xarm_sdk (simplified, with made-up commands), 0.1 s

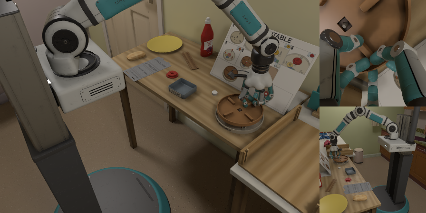R 636 -231 56, 0 0 -100, 99 -14 0, 49, tips 0 -37 147, 7 -2 135, 19 24 145, -18 25 145, -12 -4 137. Camera -94 -761 773, 38 66 -65, 84 -54 -7
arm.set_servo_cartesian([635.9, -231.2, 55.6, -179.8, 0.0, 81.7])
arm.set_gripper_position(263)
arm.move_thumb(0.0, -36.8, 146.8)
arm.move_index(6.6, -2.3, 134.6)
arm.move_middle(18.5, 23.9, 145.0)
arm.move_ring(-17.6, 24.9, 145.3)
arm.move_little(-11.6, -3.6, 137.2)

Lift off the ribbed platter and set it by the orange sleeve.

arm.set_servo_cartesian([632.5, -210.9, 82.5, -180.1, -0.1, 81.7])
arm.set_gripper_position(182)
arm.move_thumb(0.0, -11.3, 135.5)
arm.move_index(6.9, -2.6, 134.8)
arm.move_middle(3.5, 3.9, 133.0)
arm.move_ring(-4.7, 2.6, 132.4)
arm.move_little(-6.3, -4.0, 135.0)
